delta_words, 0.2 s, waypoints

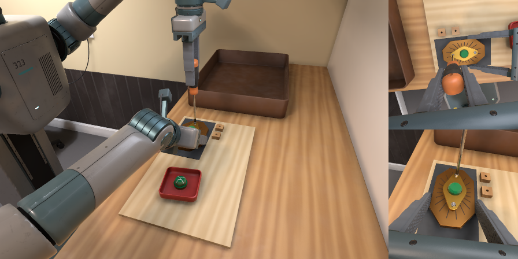R -28 427 560, 24 63 74, 95 0 -31, 88. L -12 267 624, 0 100 1, -28 1 -96, 32. Base. Camera 1256, -1 58 81, 100 2 0

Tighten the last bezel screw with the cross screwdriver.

R right 0 tipaway 0 close 10 L right 1 down 3 away 2 cw 37 tipleft 1 close 32
